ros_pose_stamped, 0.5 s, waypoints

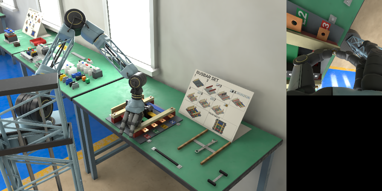R 100 -498 70, -15 14 -98, -73 65 21, 11, tips 0 -18 158, 30 95 175, 0 16 162, -30 101 174. Base. Camera -1273 -256 1066, 85 -18 -49, -23 -97 -4
pose: {position: {x: 0.0997, y: -0.4979, z: 0.0696}, orientation: {x: 0.408, y: -0.907, z: -0.097, w: 0.041}}
gripper: {position: 0.0106}
thumb: {thumb_x: 0.0000, thumb_y: -0.0181, thumb_z: 0.1580}
index: {index_x: 0.0303, index_y: 0.0954, index_z: 0.1755}
middle: {middle_x: 0.0000, middle_y: 0.0157, middle_z: 0.1615}
ring: {ring_x: -0.0303, ring_y: 0.1009, ring_z: 0.1744}
base: {forward: 0.0000, left: 0.0000, turn_left: 0.000}

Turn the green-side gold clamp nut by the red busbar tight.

pose: {position: {x: 0.0997, y: -0.4981, z: 0.0704}, orientation: {x: 0.408, y: -0.907, z: -0.098, w: 0.041}}
gripper: {position: 0.0150}
thumb: {thumb_x: 0.0000, thumb_y: -0.0206, thumb_z: 0.1580}
index: {index_x: 0.0303, index_y: 0.1064, index_z: 0.1695}
middle: {middle_x: 0.0000, middle_y: 0.0187, middle_z: 0.1605}
ring: {ring_x: -0.0303, ring_y: 0.1109, ring_z: 0.1684}
